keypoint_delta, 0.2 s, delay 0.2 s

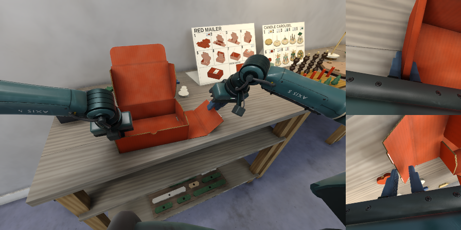R 156 338 454, -26 88 41, -96 -18 -23, 23. L -189 388 358, -11 91 40, 96 0 26, 10. Base. Camera 407, 0 64 77, 100 0 0

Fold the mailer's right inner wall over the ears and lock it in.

R435495481524498504531510505 L502512500496498502504498505 B500500501
